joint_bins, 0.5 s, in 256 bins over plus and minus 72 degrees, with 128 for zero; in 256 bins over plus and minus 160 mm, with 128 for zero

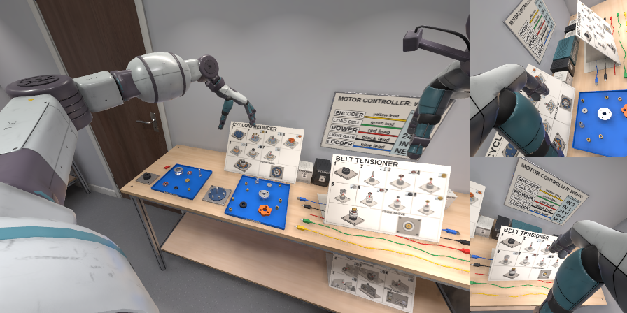R joints 98 21 -50 106 51 -115 60, 694 0 487, 0 0 -100, 100 0 0, 119, tips 21 -13 152, 30 130 154, 6 130 155. L joints -47 106 69 83 113 -60 -29, 729 555 365, 2 0 -100, -84 54 -2, 119, tips 21 14 152, 34 -130 154, 9 -130 154. Torso joints 521. Camera 153 59 667, 64 56 -53, 66 -75 0

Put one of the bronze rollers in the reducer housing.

128 128 128 128 128 128 128 255 128 128 128 128 128 128 128 128 128 118 129 136 126 131 130 122 255 128 128 128 128 128 128 128 128 128 127
